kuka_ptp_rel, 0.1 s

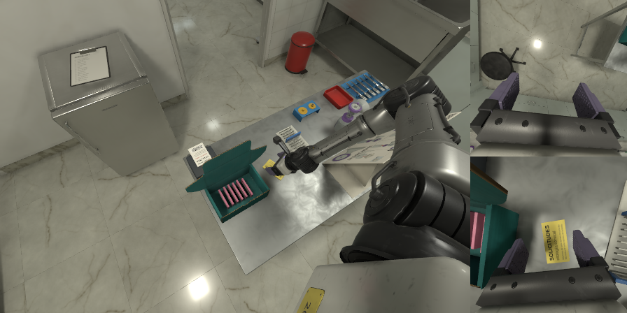R joints 2 77 -66 105 -12 -29 98, 294 -476 74, 53 -3 -85, -5 -100 0, 78. L joints 42 113 -40 131 -73 66 7, 321 452 507, 23 -14 -96, -31 -95 6, 94. Torso joints 603. Base. Head -54 62. Camera 198 -52 874, 28 -38 -88, -81 -59 0

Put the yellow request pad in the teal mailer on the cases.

R: PTP_REL {A1 -0.28, A2 -1.22, A3 0.26, A4 -1.96, A5 -0.68, A6 0.79, A7 0.33}
